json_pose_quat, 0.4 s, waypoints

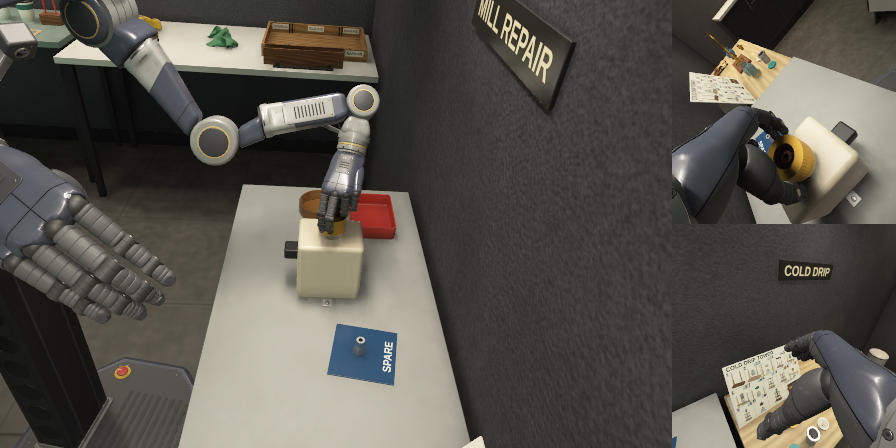R 426 -358 502, 57 25 -78, 69 -67 28, 96, tips 15 -12 123, 21 106 124, 4 106 125, -13 107 122, -28 104 102. L 541 168 195, 0 0 -100, 13 99 0, 71, tips 15 -4 124, 24 -90 126, 7 -90 125, -10 -40 66, -22 -39 59. Base. Camera 632 -660 800, -8 80 -60, 99 15 7
{"right": {"position": [0.426, -0.358, 0.502], "rotation": [0.009, 0.853, 0.406, 0.328], "gripper": 0.096, "thumb": [0.015, -0.012, 0.123], "index": [0.021, 0.106, 0.124], "middle": [0.004, 0.106, 0.125], "ring": [-0.013, 0.107, 0.122], "little": [-0.028, 0.104, 0.102]}, "left": {"position": [0.541, 0.168, 0.195], "rotation": [0.001, 0.063, 0.998, 0.002], "gripper": 0.071, "thumb": [0.015, -0.004, 0.124], "index": [0.024, -0.090, 0.126], "middle": [0.007, -0.090, 0.125], "ring": [-0.010, -0.040, 0.066], "little": [-0.022, -0.039, 0.059]}, "base": [0.000, 0.000, 0.000]}

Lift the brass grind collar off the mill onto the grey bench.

{"right": {"rotation": [0.010, 0.853, 0.406, 0.329]}, "left": {"position": [0.542, 0.167, 0.195], "rotation": [0.001, 0.306, 0.952, 0.001], "index": [0.024, -0.089, 0.126], "little": [-0.021, -0.039, 0.059]}}
